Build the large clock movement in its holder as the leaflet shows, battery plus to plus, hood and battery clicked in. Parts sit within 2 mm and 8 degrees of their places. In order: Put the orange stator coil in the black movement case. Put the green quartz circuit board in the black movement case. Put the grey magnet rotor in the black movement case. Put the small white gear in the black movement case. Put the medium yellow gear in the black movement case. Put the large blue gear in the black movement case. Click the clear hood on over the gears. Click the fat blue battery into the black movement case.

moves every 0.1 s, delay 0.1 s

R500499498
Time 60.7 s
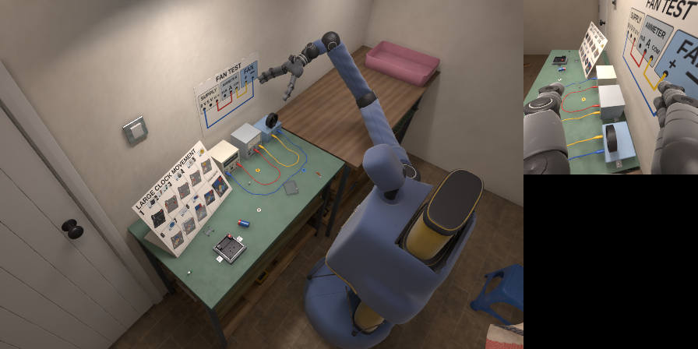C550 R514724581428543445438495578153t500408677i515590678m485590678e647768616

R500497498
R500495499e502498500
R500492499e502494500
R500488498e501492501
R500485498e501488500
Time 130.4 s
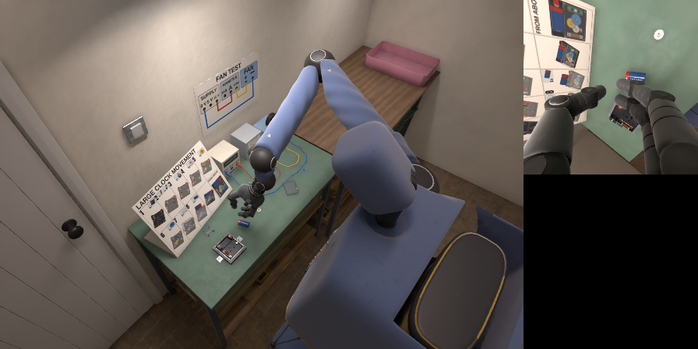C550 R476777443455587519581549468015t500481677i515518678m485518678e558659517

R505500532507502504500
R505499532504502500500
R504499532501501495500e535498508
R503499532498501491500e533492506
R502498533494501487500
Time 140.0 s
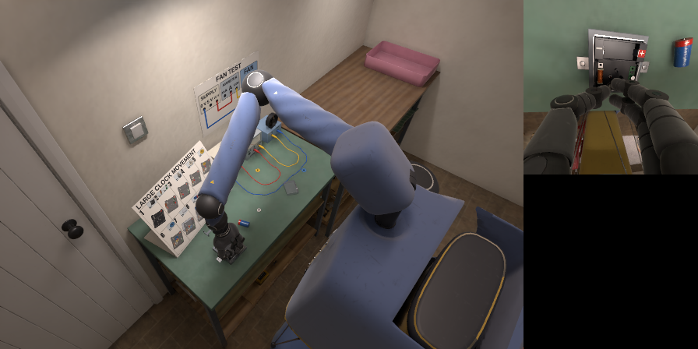C550 R470797401514599506561487578000t500488676i515510678m485508678e499656479

R500500499
hold
R500501499
R500501499
R500502498
R500502498
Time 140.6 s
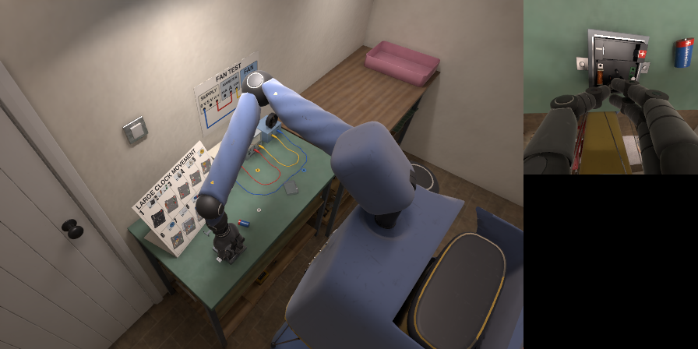C550 R470798401514599506561487578000t500488676i515510678m485508678e498657479

R500502499
hold
hold
hold
R500500499
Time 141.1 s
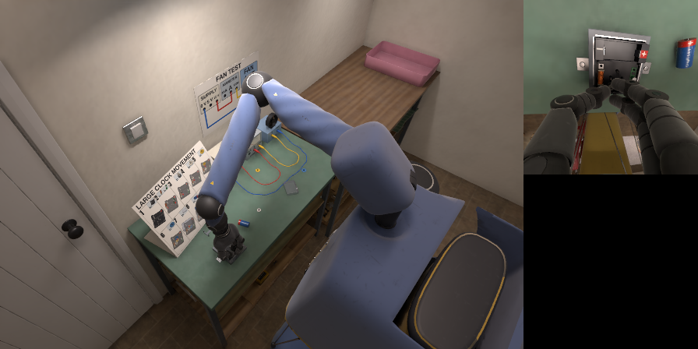C550 R470798401514599506561487578000t500488676i515510678m485508678e498657479

hold
Ri500499500
R501499499t500499500i500501500m500501500
Rt500497500i500502500m500503500
Rt500496500i500504500m500504500
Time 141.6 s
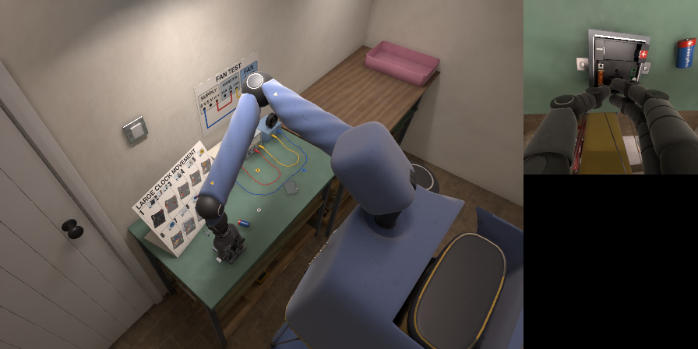C550 R470798401514599506561487578000t500488676i515510679m485508678e498657479

hold
hold
hold
R500498499i500504501
R500492499
R500485499t500501500i500504501
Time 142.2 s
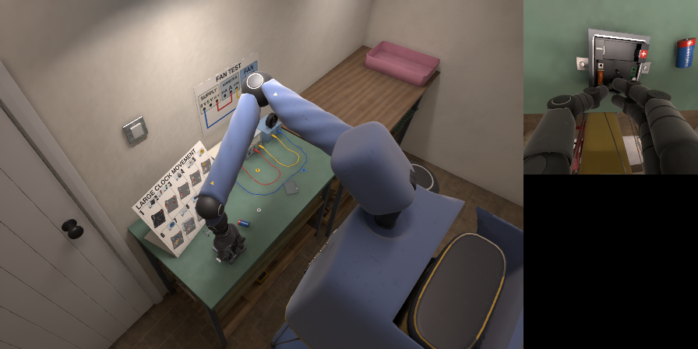C550 R470798401514599506561487578006t500485676i515513678m485512678e499656479

R500481498t500501500i500502500m500501500
R500482498i500500499m500502500
R500490498t500499500
R500496499i500499500
R500499499
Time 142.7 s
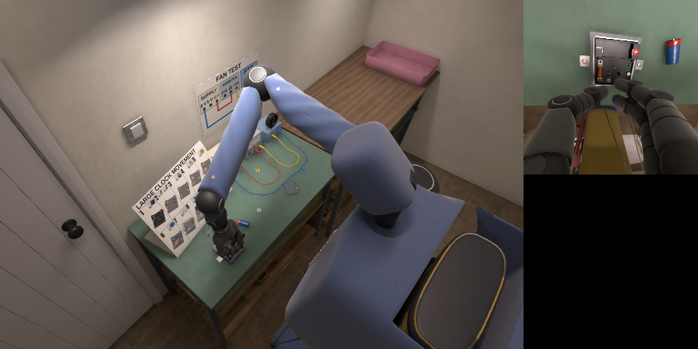C550 R470791401514599506561487578007t500485676i515515678m485514678e500651479

hold
Rt500500501m500501501
Rt500489504i500510503m500511504
Rt500468508i500535507m500534507
Rt500443505i500557504m500560503
Rt500438497i500556499m500558499
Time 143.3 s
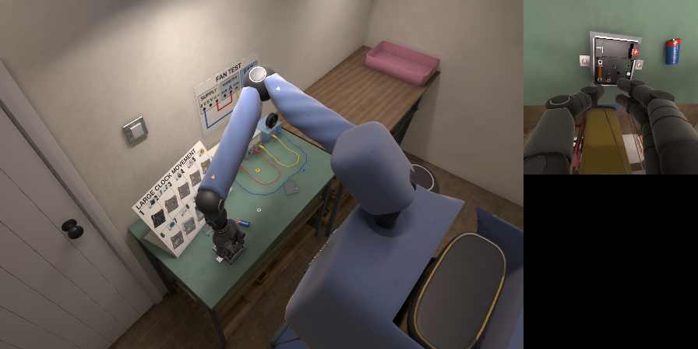C550 R470791401514599506561487578047t500465683i515534684m485534684e500651479

Ri500544493m500546493
Rt500476493i500526493
Rt500489496i500513496
hold
Rt500503500i500497500m500497500
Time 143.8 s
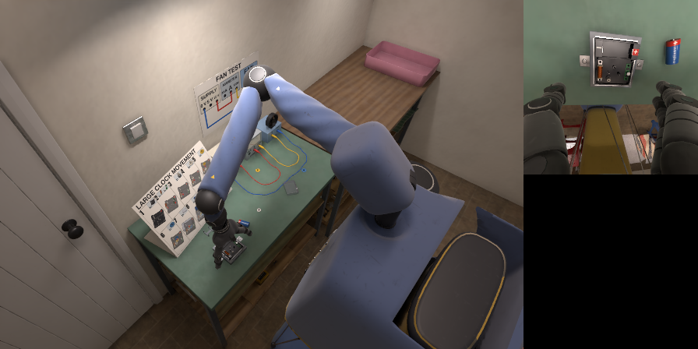C550 R470791401514599506561487578153t500408677i515590678m485590678e500651479

R500496499t500512500i500488500m500489500
R500493499500501501500t500512500m500489500
R502487501500503503500t500511499i500490499m500490499
R503482503501505505500t500508499i500490499m500490499
R504479506501507506500t500507500i500489500m500489500
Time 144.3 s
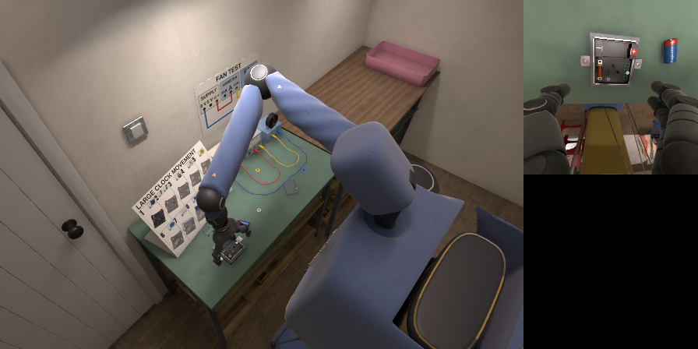C550 R470787402511599506564489576132t500422677i515576678m485576678e504648482

R505478507500509506500t500506500i500488500m500489500e521485515
R505479510500510507500t500506500i500488500m500488500e524485517
R506482511500510507500t500507500i500488500m500489500
R506485512500510506500t500508500i500488500m500488500
R507488512500510506500t500508500i500488500m500488500
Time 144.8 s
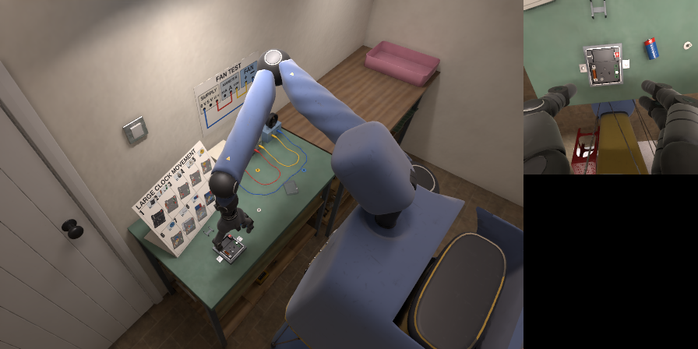C550 R473776407499600505577497564104t500432677i515558678m485559678e515640490

R507491512500510506500t500509500i500488497m500488499
R506493512500510506500t500509500i500488491m500488493
R506495511500510506500t500509500i500487485m500488487
R506497511500510506500t500509500i500488485m500488484
R507499512500510506500t500511495i500489490m500489488
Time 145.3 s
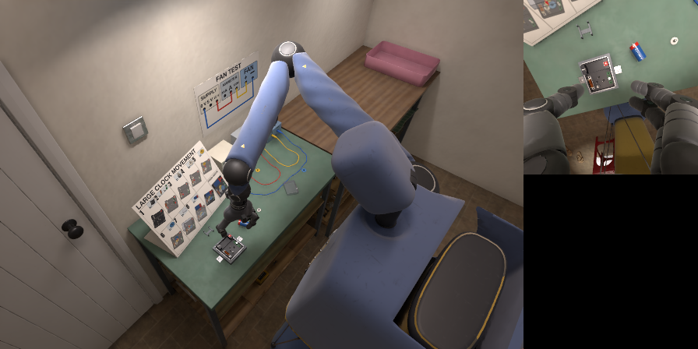C550 R475773414490599505587506549074t500444677i515540670m485541672e524640497

R507499512500510506500t500512490i500490496m500490494
R507499511500510506500t500512485i500494499m500490498
R506500511500510506500t500512486i500495500m500495500e519503512
R506500511499510505500t500510491i500495500m500495500e520502511
R506499512499510505500t500508496m500497500
